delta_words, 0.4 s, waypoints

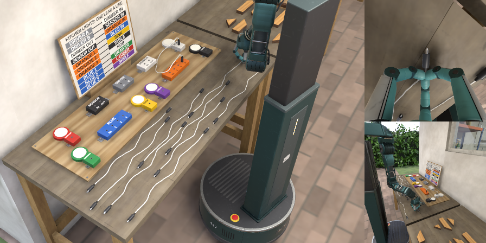R 327 1340 1764, 0 100 0, 84 0 -54, 0, tips 0 -7 136, 5 3 136, -6 3 137. Base. Camera 1346, 1 71 70, 100 -1 0

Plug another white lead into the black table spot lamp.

R left 8 up 31 away 1 open 28t500523477i473484463m529483463
